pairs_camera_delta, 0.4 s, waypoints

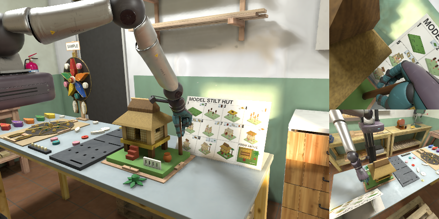R 69 108 1021, 6 98 18, 33 -19 93, 9, tips 15 32 124, 24 57 126, 6 55 125, -10 43 57, -22 42 52. Base. Camera 455, -4 -97 -23

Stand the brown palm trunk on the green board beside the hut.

position x=+0 y=+15 z=+3 rotation rx=+0.0 ry=-0.1 rz=+0.0 grip=-9 thumb thumb_x=+0 thumb_y=+8 thumb_z=-2 index index_x=-1 index_y=-2 index_z=-1 middle middle_x=+0 middle_y=-5 middle_z=-2 ring ring_x=+0 ring_y=+0 ring_z=+0 little little_x=+1 little_y=-1 little_z=+1 | base forward=-1 left=+0 turn_left=+0.0
